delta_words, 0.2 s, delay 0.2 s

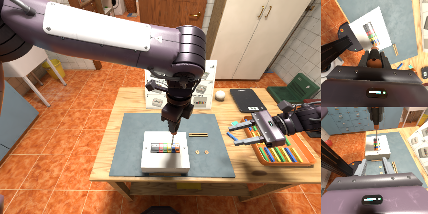R 263 419 244, -86 51 2, 2 -1 100, 46. L 49 389 268, 0 100 -1, 52 0 85, 33. Base. Camera 651, 0 74 67, 100 0 0

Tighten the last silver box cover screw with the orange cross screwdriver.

R right 0 tipaway 0 L right 24 up 1 near 1 ccw 37 close 32
